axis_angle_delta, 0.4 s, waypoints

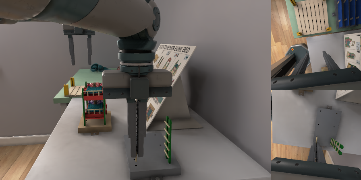R 581 -273 861, 0 0 -100, 100 0 0, 3. L 412 300 987, 0 0 -100, 100 0 0, 60. Base. Camera 527 -668 1085, 13 96 -23, 99 -13 0

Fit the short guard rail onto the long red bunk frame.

right position: -1.3 2.9 6.7; rotation: -0.50 0.82 0.28 0.1; gripper: 0.3
left position: 0.0 0.0 0.0; rotation: 0.16 -0.99 0.04 0.1
base: 0.0 0.0 0.0
